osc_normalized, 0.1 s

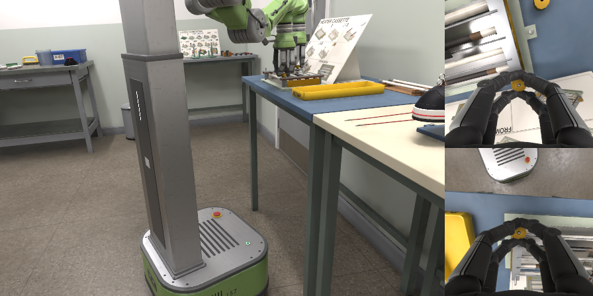R 405 -29 889, 0 1 -100, 27 96 1, 0, tips 19 -1 145, 18 5 146, -18 2 145, -18 -4 146. L 631 133 888, 0 0 -100, 60 80 0, 0, tips 19 4 146, 18 -3 145, -18 -4 146, -18 2 144. Base. Camera -434 -1000 1055, 46 82 -35, 86 -51 -6

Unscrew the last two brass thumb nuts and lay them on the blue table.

[0.000, -0.001, 0.002, -0.008, -0.011, 0.355, 1.00, 0.000, 0.000, 0.000, 0.000, 0.000, 0.000, 0.000, 0.000, 0.000, 0.000, 0.000, 0.000, -0.002, 0.006, 0.001, -0.001, 0.001, 0.354, 1.00, 0.000, 0.000, 0.000, 0.000, 0.000, 0.000, 0.000, 0.000, 0.000, 0.000, 0.000, 0.000, 0.000, 0.000, 0.000]
